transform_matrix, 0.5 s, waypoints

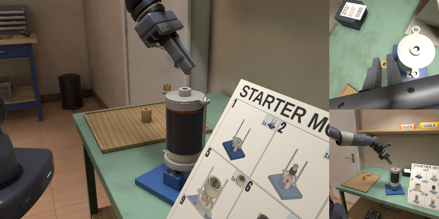R 566 -10 251, 61 -21 -77, -33 -95 0, 12. Camera 577 -656 394, -9 93 -35, 100 9 -1
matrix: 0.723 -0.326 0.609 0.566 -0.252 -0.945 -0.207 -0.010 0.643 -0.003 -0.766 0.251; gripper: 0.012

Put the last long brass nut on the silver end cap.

matrix: 0.664 -0.503 0.553 0.599 -0.384 -0.865 -0.325 -0.100 0.641 0.004 -0.767 0.254; gripper: 0.000
